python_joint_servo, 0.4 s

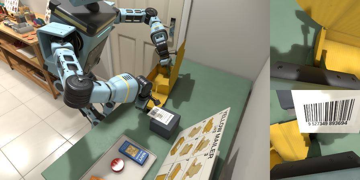R joints 111 52 -105 107 -95 63 -115, 477 -230 18, 2 18 -98, -16 -97 -18, 0. L joints 113 40 -109 103 -121 56 -111, 561 170 23, 39 -11 -91, -13 -99 7, 9. Torso joints 402. Base. Camera 626 -886 715, -23 74 -64, 96 29 0
right.servo_j([1.933, 0.904, -1.832, 1.868, -1.659, 1.099, -2.006])
right.gripper.move(0.000)
left.servo_j([1.966, 0.695, -1.899, 1.805, -2.104, 0.976, -1.937])
left.gripper.move(0.009)
torso.move(0.402)
base.move(0.000, 0.000, 0.000)

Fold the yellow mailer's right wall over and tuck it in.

right.servo_j([1.951, 0.965, -1.757, 1.923, -1.588, 1.050, -2.045])
left.servo_j([1.955, 0.671, -1.911, 1.788, -2.132, 0.990, -1.921])
left.gripper.move(0.000)
